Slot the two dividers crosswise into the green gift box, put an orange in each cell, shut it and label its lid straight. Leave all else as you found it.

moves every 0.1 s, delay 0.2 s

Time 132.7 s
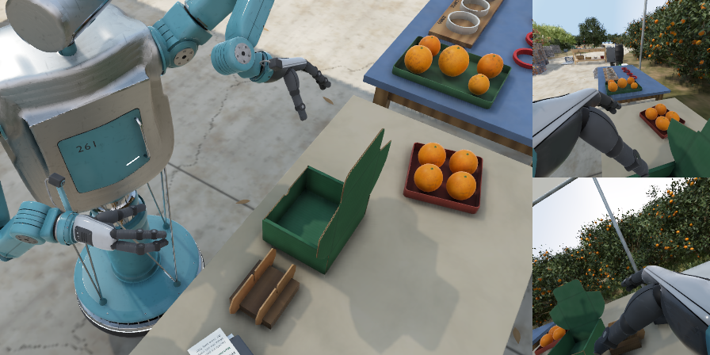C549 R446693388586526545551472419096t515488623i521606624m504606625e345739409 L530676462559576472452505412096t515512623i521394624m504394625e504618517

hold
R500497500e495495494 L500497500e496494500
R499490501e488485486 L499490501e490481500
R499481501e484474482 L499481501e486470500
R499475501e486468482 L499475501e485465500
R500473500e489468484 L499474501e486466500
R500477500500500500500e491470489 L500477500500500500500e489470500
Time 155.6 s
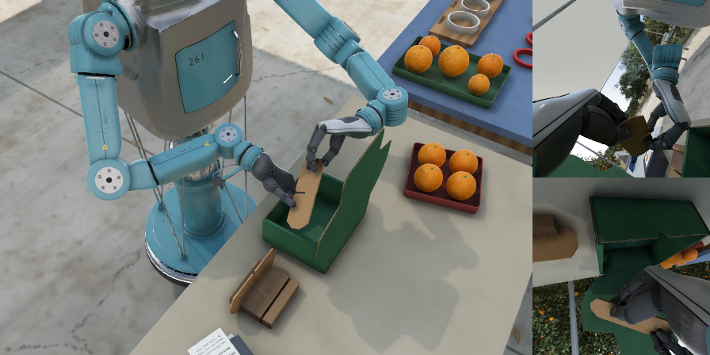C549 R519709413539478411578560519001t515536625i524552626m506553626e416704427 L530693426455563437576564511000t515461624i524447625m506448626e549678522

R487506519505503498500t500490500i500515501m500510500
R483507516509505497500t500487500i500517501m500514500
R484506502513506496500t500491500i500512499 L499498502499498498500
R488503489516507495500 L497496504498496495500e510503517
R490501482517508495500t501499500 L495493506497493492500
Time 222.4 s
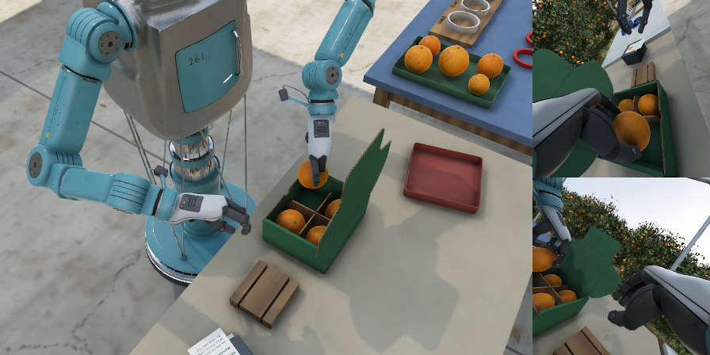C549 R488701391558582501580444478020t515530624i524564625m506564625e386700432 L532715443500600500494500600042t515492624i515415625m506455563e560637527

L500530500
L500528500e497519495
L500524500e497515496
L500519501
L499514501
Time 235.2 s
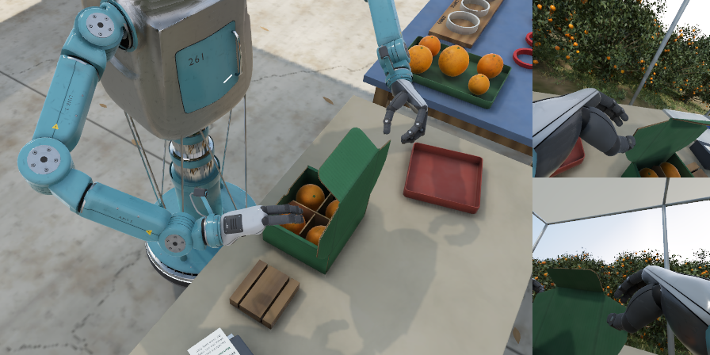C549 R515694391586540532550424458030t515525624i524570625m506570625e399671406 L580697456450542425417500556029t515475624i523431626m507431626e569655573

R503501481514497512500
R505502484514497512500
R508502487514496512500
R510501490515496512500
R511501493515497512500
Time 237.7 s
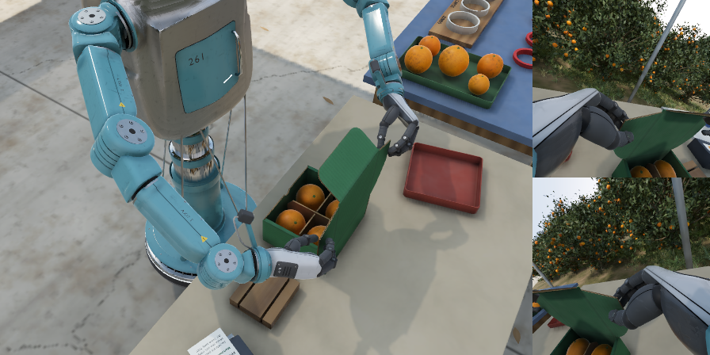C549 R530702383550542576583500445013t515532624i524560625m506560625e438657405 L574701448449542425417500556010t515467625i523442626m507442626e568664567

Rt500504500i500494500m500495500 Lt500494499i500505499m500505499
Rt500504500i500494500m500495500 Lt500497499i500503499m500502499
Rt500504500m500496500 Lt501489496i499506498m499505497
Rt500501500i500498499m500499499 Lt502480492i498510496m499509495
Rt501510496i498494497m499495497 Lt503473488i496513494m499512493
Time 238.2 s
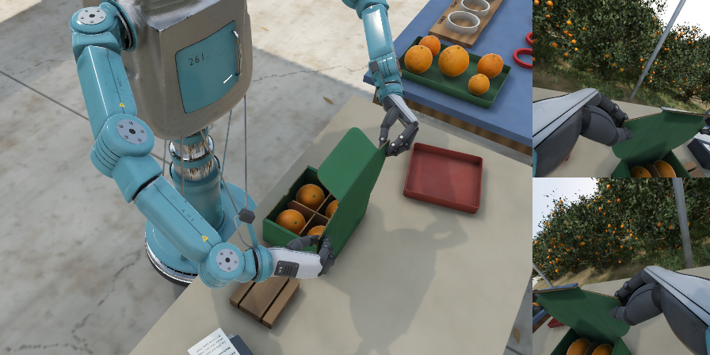C549 R530702383550542576583500445001t515537624i524553626m506553626e438657405 L574702448449542425417500556000t515462625i524448626m507447626e568665567

Rt502520492i497490496m499491495 Lm499512493
R499500501500502501500t503526489i496488495m499489494 L497500500500498500500m498512493
R497500502500506500500t503524490e484488493 L495500501500495500500
R493500505500510500500t503524489i497487494m499488494 L491501503500491500500
R491500508500514500500 L488501504500487500500
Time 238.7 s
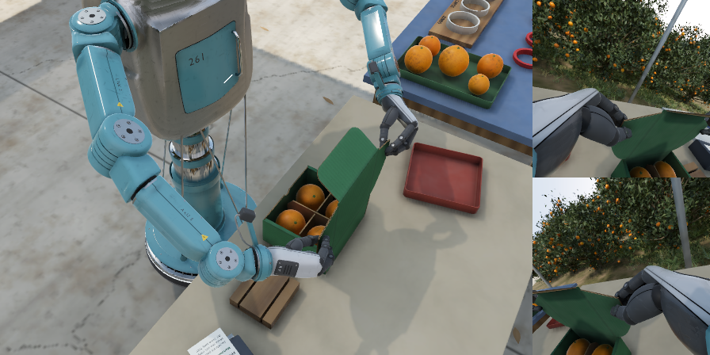C549 R530702383552542574582500443000t515539624i522551626m507552625e437657404 L573702448451542424416500554000t515461624i522449625m509448625e567667567

R489500510500516500500 L486501505500483500500
R489500512500518499500 L486501504500481500500
R491500514501518499500 L485501503499481500500
R493500517501516500500 L484501502499483500500
R495500518500515500500i497489495m496487492 L483501500499483500500t505475489m496514493
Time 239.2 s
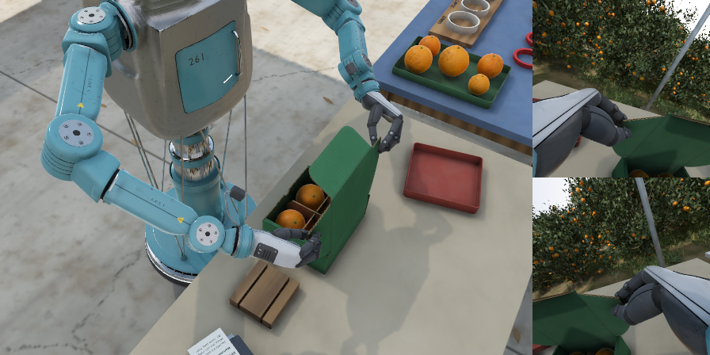C549 R526702387571542556562499422000t514539624i523550625m509552625e417653400 L569702451474543414404500529000t514460624i522449625m509447625e558687572

R496499520500516500500e477547515 L481500499500482500500
R495500520500518499500e484546518 L478501497500482500500
R497500520500519499500e492542519 L478502495499482501500
R498501521501518499500e500537518 L477502493499482501500
R499502523501518499500e508532516 L475503491500482500500
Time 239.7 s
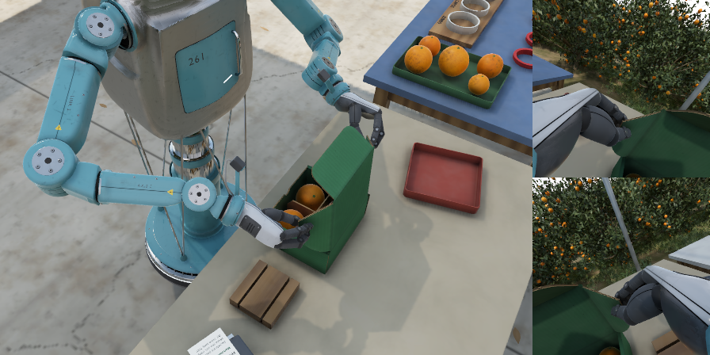C549 R522703394585543531535500406000t514539624i522551626m507551625e402673406 L562702452504543410400501496000t514460624i522448625m506447625e545701564

R500503525500517499500e513530516 L475504490500483500500
R501505526500515499500e516528517 L476506489500484500500
R501507526501513499500t504525489i498486494m498488494e516525517 L476508490501487501500m499512494
R499510524501510499500 L476511492501490501500
R497513522501506500500 L477514495500494501500
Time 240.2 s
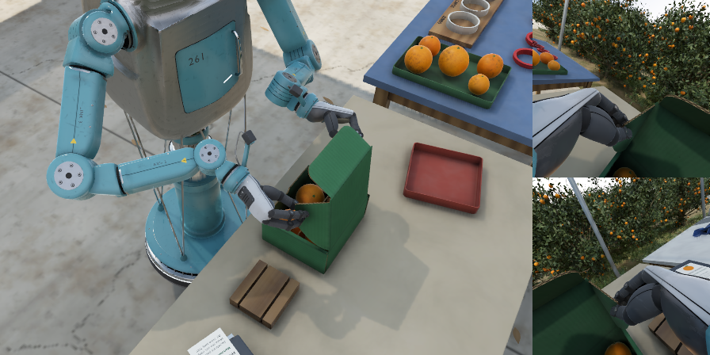C549 R521704403591542502503499400000t515538624i523552626m507552625e405689415 L552703449533541415407500464000t515461624i522447625m506448625e530710547

R494516519501502500500t501526489i495486494m503492496 L480517500500497501500m502511494
R493518517501499500500 L482520503501500501500
R493520515 L484522504t501474489e495505508
R494521512t499525489i495484493m499488493 L486523504t501475489i498517494m501513493
R494522510e490503504 L488524504
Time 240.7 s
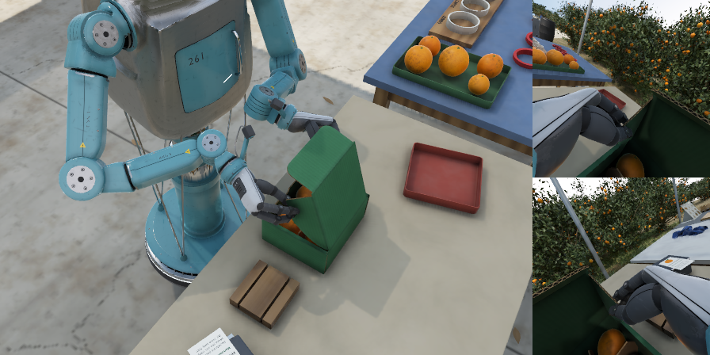C549 R516711410590542491491499400000t518538624i525554626m507553626e406698422 L544710450543541420412501453000t516461624i522445626m504447626e520713542

R495523508e491502504 L490524503
R496523507e493502504 L492523502t500475488i495516493m503511493
R497520506 L494519500
Lt500475489i495518492
R502507502
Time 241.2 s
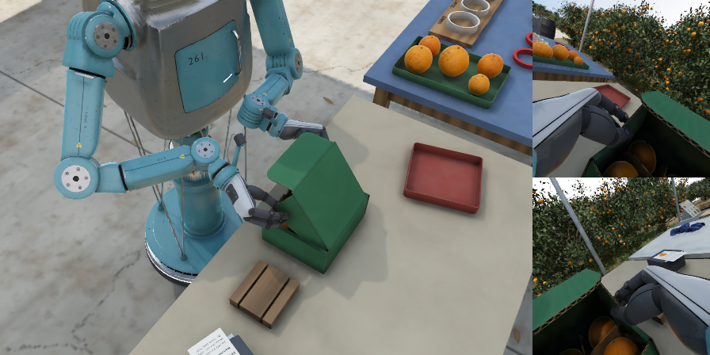C549 R512719413591541492492498400001t514538624i523555626m507554626e401700425 L540720453543541419411501453000t516461624i524444627m502448625e517715547

L499503498
Rt504524490i497483493 Lt497474489i492516494m501511495
Lt498485495i494509497m501506498
L498501497t500499500i500501500m500501500
Lt501501500i502499500m500499500
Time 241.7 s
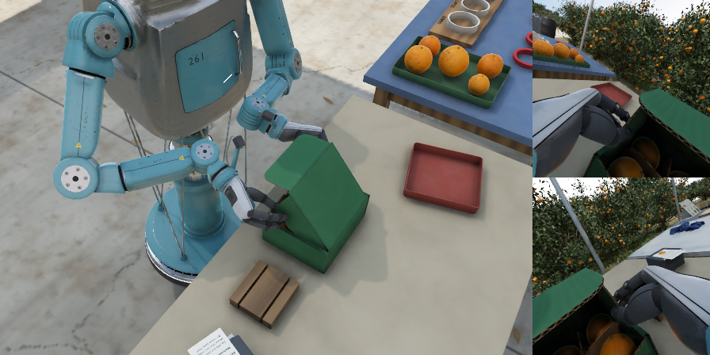C549 R511721413591541492492499400001t515537624i526554626m507553625e400700425 L539722454542542420411500453000t517461624i527445627m504449625e517716548

Lt501502499m499498499
Li500498500m499496500
Rt503526489m498490495 Lt501503500i500497500m499496500
L498499502t499508500i500489499m500491500
L495495509t498513501i496490497m502486501
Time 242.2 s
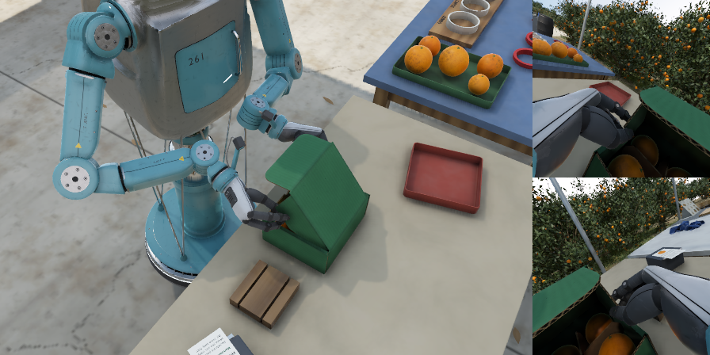C549 R511721413591542492492500400000t516537624i529553626m507551625e400700425 L539722453541542419411500455005t518464624i529442627m503446625e517716548

Ri491483493m500492496 L495490515501503500500t498517500i496482496m502482500
L498484519505507499500t498514500i497486499m502484501
L503481517508510499500t499508500i498492501m502490500e521495518
Ri491482492 L509481511510513499500e527491514
L513481506511514499500e529488512
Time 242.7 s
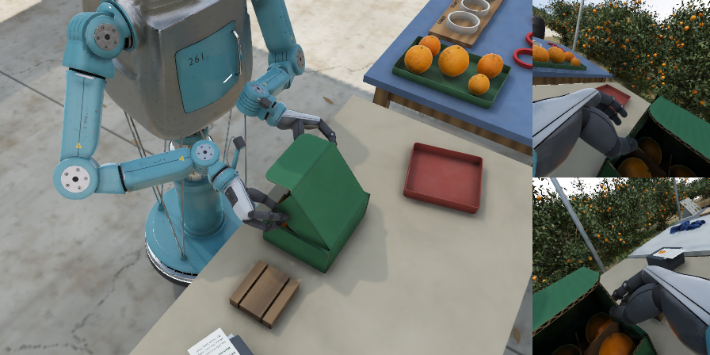C549 R512721413591542493492500400000t517537624i528553626m505550625e401700425 L537717460535546418408503462043t515482624i525422624m505425625e519716553

L514481505511515499500e529487511
L513482504510515499500e529485510
Ri490482491 L513482504510515499500
L512482503511515499500
R501503502 L510483501511515499500
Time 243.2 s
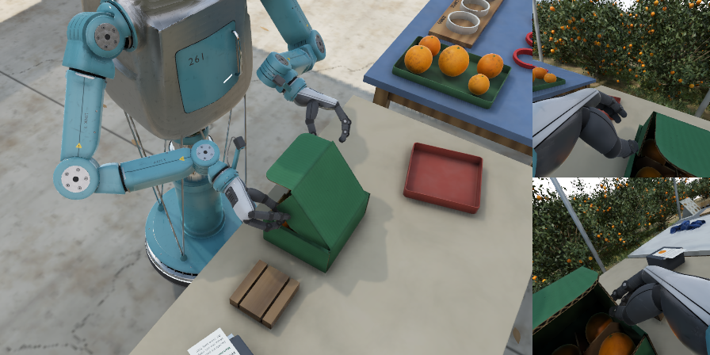C549 R512721413591542493492500400000t517537624i529552626m505549624e401700425 L543707463515561422401509488046t515484625i524422626m506423625e534710560

Ri496484493m500493497 L507484497511515498500
L504485494511515498500
L501486490511514499500
L497488485511514499500e517481481
Rt500527488m500494496 L492489480510515499500
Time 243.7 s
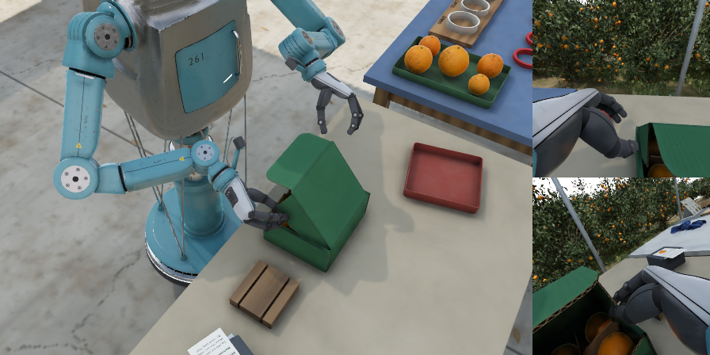C549 R512721413590542493493500400000t518537624i524551626m506550625e401700425 L546699462497575434402512518046t515484625i524422626m506423625e547700560

L487491475511515499500
L484492472511515499500
L482493470510514499500
L483498472509512499500
R501501501500499500500t499527488m499494497 L486507477506509500500
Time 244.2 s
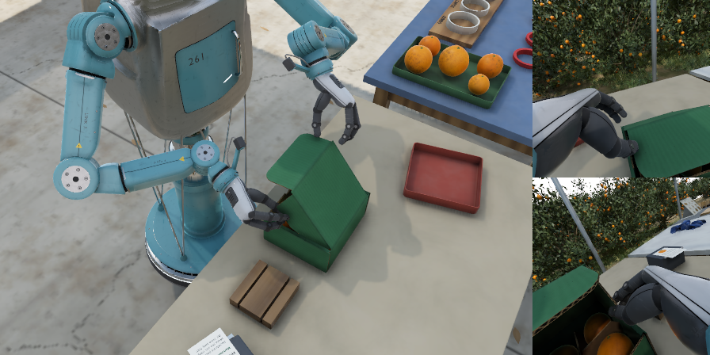C549 R512722413590542493493500400000t518537624i525551626m507550624e401700425 L539695451483587454411507545046t515484625i524422626m506423625e552691545

L491514483503505500500
L494516489501502500500e496502495
L497513494
L499508498
hold
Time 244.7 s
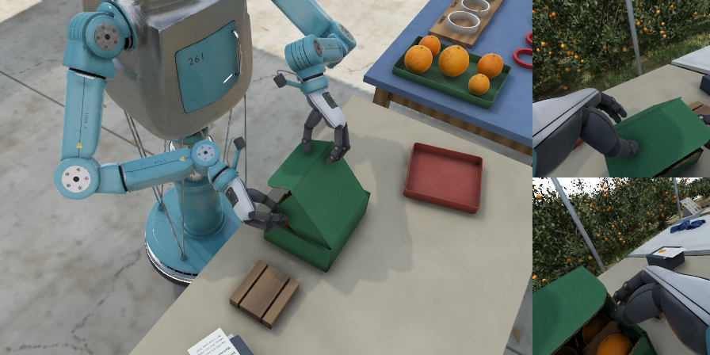C549 R512722413590542493492500400000t517537624i525551626m506550625e401700425 L533699441479591463417503556046t515484625i524422626m506423625e549688534

L500501500
hold
L500502499
L501506499500499500500t500500499
Rt499527488 L502508499
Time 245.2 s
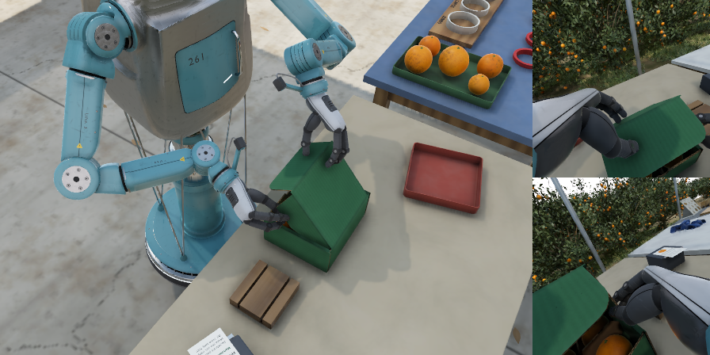C549 R512722413590542493493500400000t517537624i525551626m506550625e401701425 L533700441479591463417503556047t515484625i524422626m506423625e549689534

hold
Lt499499500
hold
Rm500495498
Rt499515495i497491497m500497499 Lt499498500
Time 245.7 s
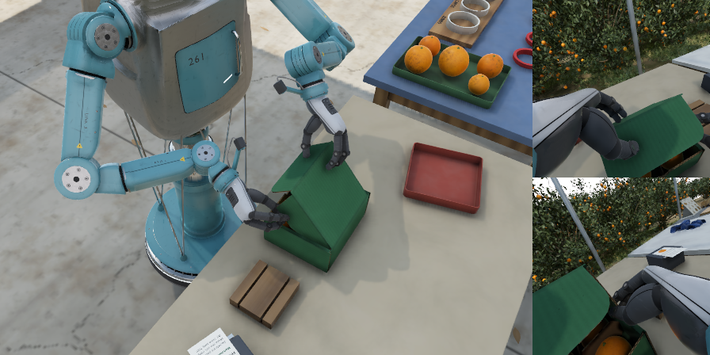C549 R512722413590542493493500400000t516537624i525551626m506550625e401701425 L534702441479590463417503555048t516485624i524422626m507422625e549690535

R500499501t500501500i500499500m500499500
Rt500499500i500501500m500501500 L500502500
R500499500t500498500i500503501m500502500 Lt499498501m500501500
R496497500t501498500i500505501m500504500
R489494500t501498500i500504500m500504500
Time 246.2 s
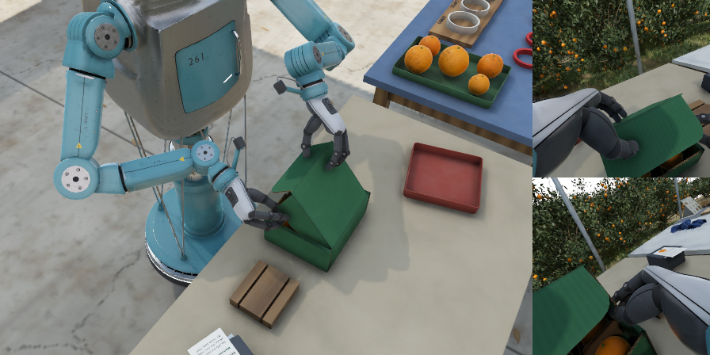C549 R512722414590542494493500400001t515535625i525553626m506550625e401700425 L534702441479590463416503555047t515484624i524422626m507422625e549690535

R480493497498500501500t500493499i499507498m500510500
R473493489493500503500t499489499i499512499m500513500 Lt499498500
R472495482489501506500t500490499i499507498e477480490 L499503501499500498500
R477500477486501508500t500496500i500507499 L497506502498500496500
R483504473484501509500t500503500 L495510504496499493500t499498499
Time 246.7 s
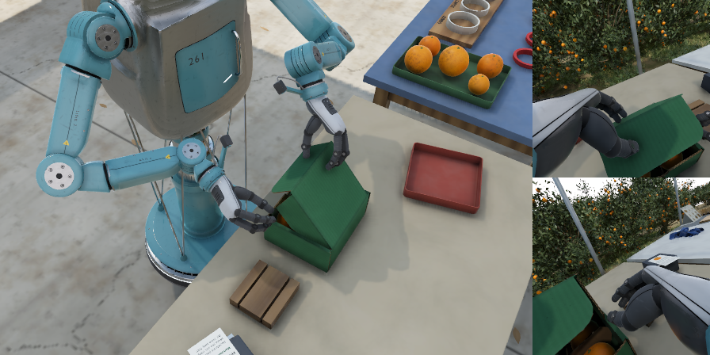C549 R503719411589544491494493400021t515526624i524562626m506562625e393697423 L534702441479590463417504555047t515484625i524422626m507422625e549690535

R484506472483500509500 L493513505493499489500
R484506472483500508500i500501500 L492514505491500486500t499497499
R484506472483501509500 L494513504490500484500
R485506472484501509500 L495513504489500483500
R485506472484501509500e495491495 L496513503489500483500e495512514
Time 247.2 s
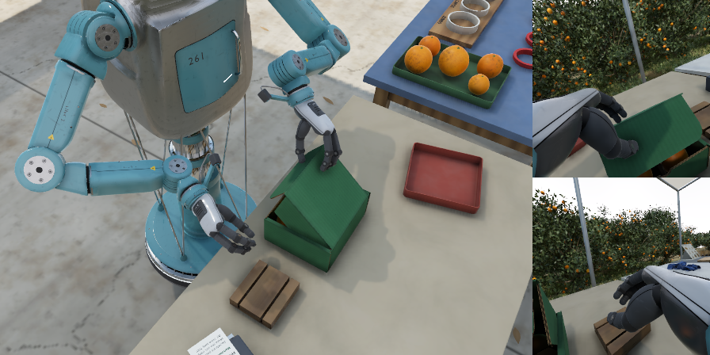C549 R493721396581553476496463407024t515527624i524567625m506566625e386689420 L531707443495588453419524553046t515483624i524422626m507423625e547694539

R485506473483501508500e496492496 L496513503489500483500t498499500e495511512
R485506473483501508500 L497514502489500483500e493511512
R485507473483501509500 L497515502489500484500e491511511
R484507472484501509500 L498515502490500484500e491510509
R484507472484501509500 L497515503492500487500t498500501e492509507
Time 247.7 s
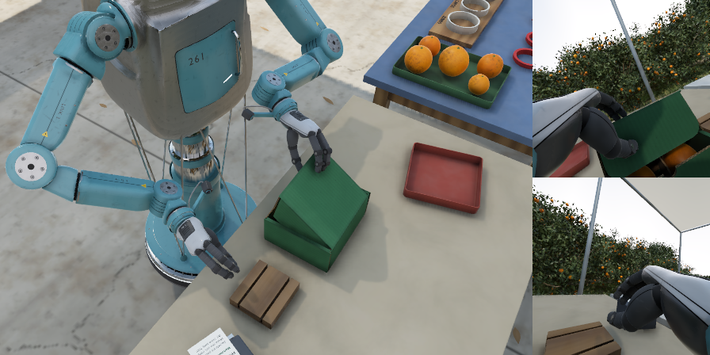C549 R484724381572555458503437423024t515527624i524567625m506566625e383685418 L529713444520575436431557545045t515483624i524422626m507423625e543701546

R485507472483501509500 L496515504495500493500e493507505
R485507473483501509500 L495513504499500499500
R485507473484501509500 L495509504504499506500
R485507474484501508500 L495505504507499511500
R485507474484500508500 L494504504509500515500t499498499
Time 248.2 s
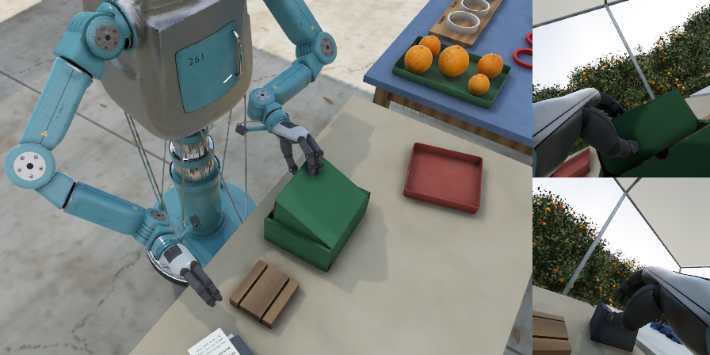C549 R475728366562551440514418445024t515527624i524567625m506566625e383684418 L527719445529566431439569540048t515484625i524422626m507421625e540705549

R487505478487500507500 L493505504510501516500t501499499m499504499e503497497
R490504483490501505500 L492507505510500515500m499505499
R494503490494501503500 L493509505509500512500t501501500m499506499
L493513504507500510500t501501500
R499500499499500501500 L495515503504500507500m500506499
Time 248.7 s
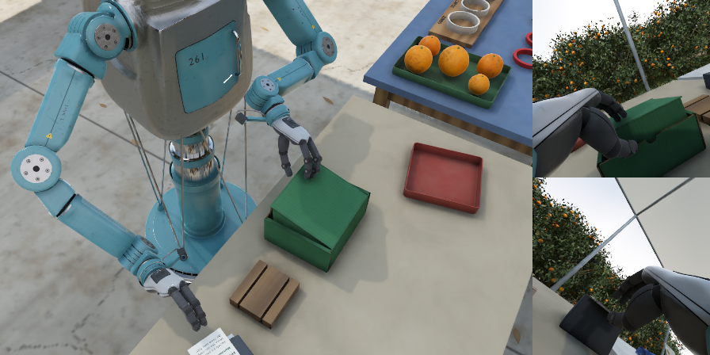C549 R468731354556542428525409466024t515527624i524567625m506566625e385686418 L523722448510581443425544549047t514483624i524422626m506420626e540704549

R500500500 L497517502
L499514501501500501500
hold
L500502500
Lm500502500
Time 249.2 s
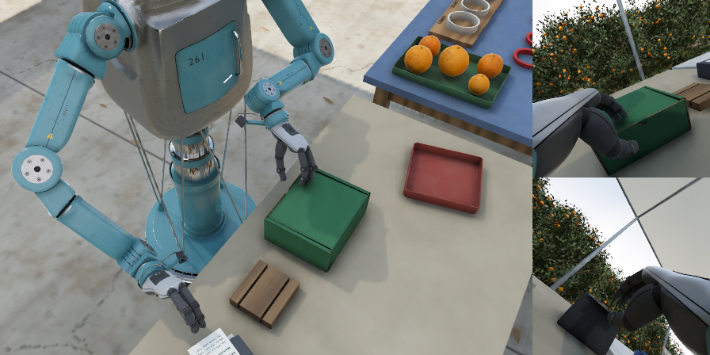C549 R468731353555542428526409467024t515527624i524567625m506566625e386686418 L521730449503585448422535551046t515484624i524422626m506424625e538706550

hold
R501501498t500504500i500495500m500496500 L500499501m500501500
R504503495 L500494502
R508504491t500504500i500495500 L500487503e505495498
R510504488501501499500t500503500i500495500m500496500 L500480504m500499500e507494497
R510503487t500503500i500495500m500496500 L500479505m500498500e506495498
R509502488t500503500i500495500m500496500 L500482504
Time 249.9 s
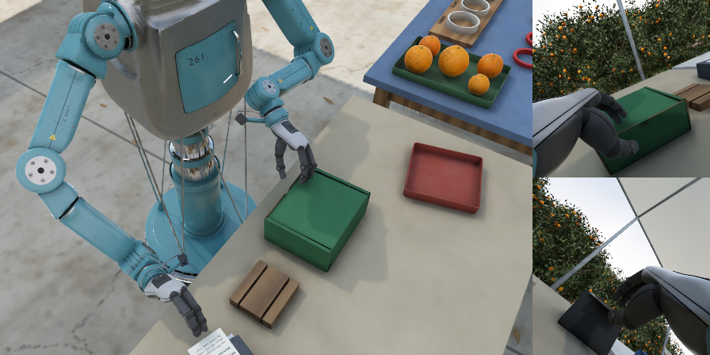C549 R470732351555542428526409467017t516531624i524562625m506562625e388687418 L520727450503585448421534551045t515484624i524422626m507425625e539705550

R506501492t499504500i500495500m500496500 L500488503
R503500497i500495500m500496500 L500495501
Rt500504500i500494500m500496500
Rt500504500m500496500 L500500500
Rt500504500i499499499m500496500
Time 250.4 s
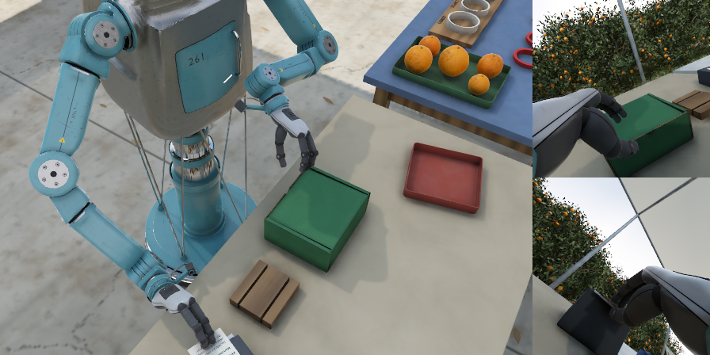C549 R473732346555542428525409466005t515535624i524555626m506557625e394690417 L520720452503585448421534551046t515484624i524422626m507423625e540704549

Rt500501500i499497499m499500500
Rt501506498i498495498m500499499
Rt501510496i498492498m500497498
R500500499t501512495i498492497m500495497
R500493500t501511496i498491497m499495498 L504499498500502499500
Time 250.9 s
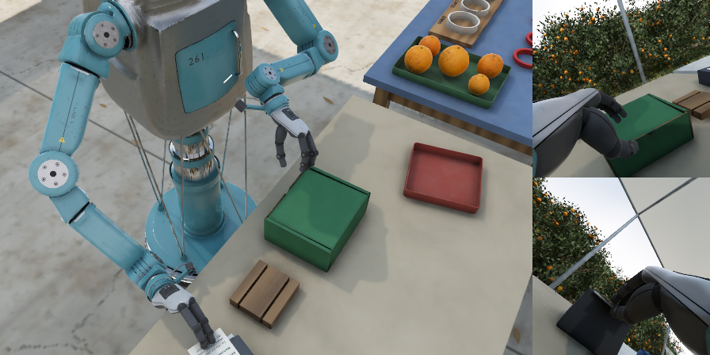C549 R473732346555542428525409466000t515538624i524553626m506554625e393689417 L520719452503585448421534551046t515484624i524422626m507423625e540704549

R500484500 L509497496500505497500
R500470500 L516496494500508495500
R500458502 L521495493500511493500
R506456511499498500500 L525494492501513492500
R513463522499497500500e486480495 L527493490501514491500e525475509
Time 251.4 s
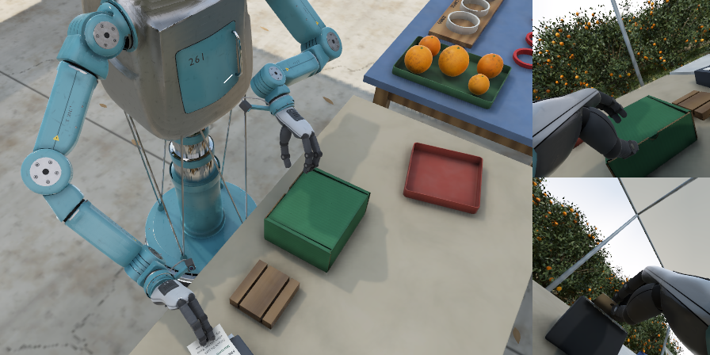C549 R473726346555542428525409466000t515540623i524550625m506552624e390686416 L524719450503585448427538557046t515484624i524422626m507423625e544701550

R520477534500496500500e494490497 L528493490500515491500e524473509
R524491542500495499500e501502501 L528493490500515491500e522474509
R526498546499494499500e505510503 L528493490500515491500
R527499546499494499500e508512503 L527493490501515491500
R527499547500495499500 L527493490501515491500
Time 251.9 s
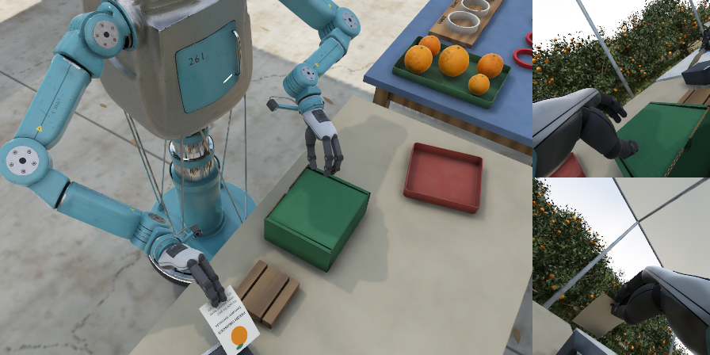C549 R481710360559542431526409468000t515540623i524550625m506552625e384679414 L538715445503585448451547573046t515484624i524422626m507423625e556689555

R527499546500495500500 L528493490500515491500
R527499546499494500500 L527493490500514491500
R527499546499494500500 L524494491500513492500
R526499546500494499500e518517506 L518495493500510494500
R526499546500495499500e520517507 L513496496500507496500
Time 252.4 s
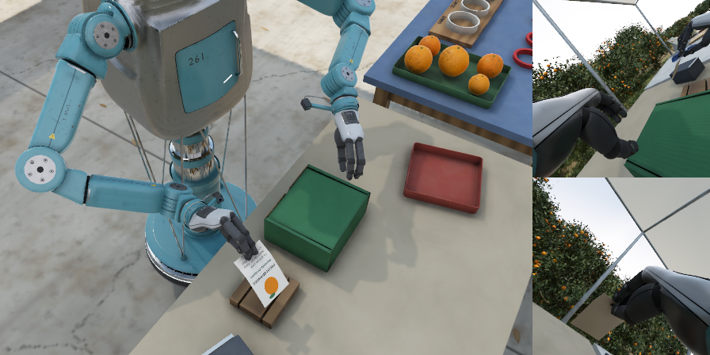C549 R496709385566540436529409472000t515540623i524550625m506552625e389687417 L553712440504585447481552583046t515484624i524422626m507423625e564675556

R527499546500495500500e521518509 L507498498500504498500
R527499546500494500500e522519511
R527499547500494499500e524519512
R526499546499494499500
R525498544499495500500 L500500500
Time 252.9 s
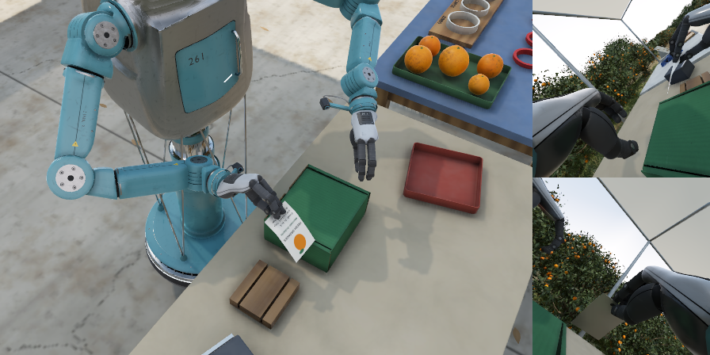C549 R510709410572540443531408475000t515540623i524550625m506552625e400697421 L559710438503585447494553584046t515484624i524422626m507423625e566667554

R523499541500495500500
R519499533500496500500
R513500523500497500500
R507500512e508501502
R502500504500499500500t500510497
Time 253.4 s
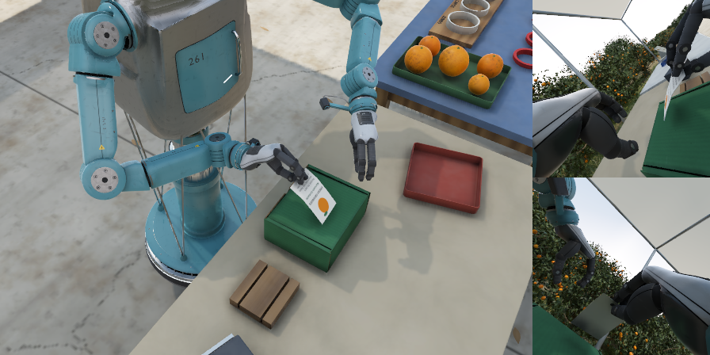C549 R523708432577539449532408478000t515540623i524550625m506552625e413705430 L559710438503585447494553584046t515484624i524422626m507423625e566667554

hold
hold
R501503499502501501500
R501507499505503501500 L499500499
R501511500507504502500 L495502493
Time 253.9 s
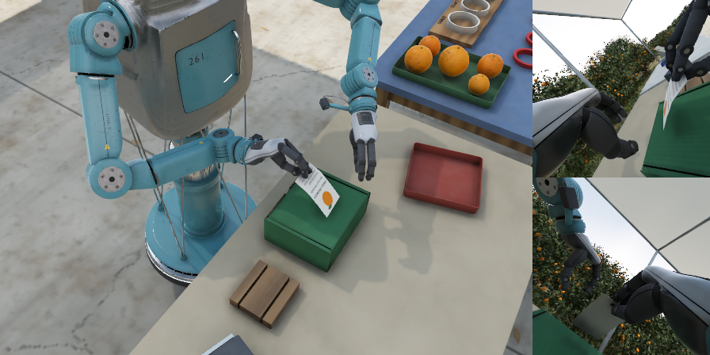C549 R525708435577539450533408479000t515540624i524550625m506552625e415706430 L559710438503585447494553584046t515484624i524422626m507423625e566667554

R501514500507504502500 L490504484
R501519499504503502500 L483506472
R500524499502502501500 L477509464
R500522500 L474513460500500499500
R500518500 L476516463e480513462
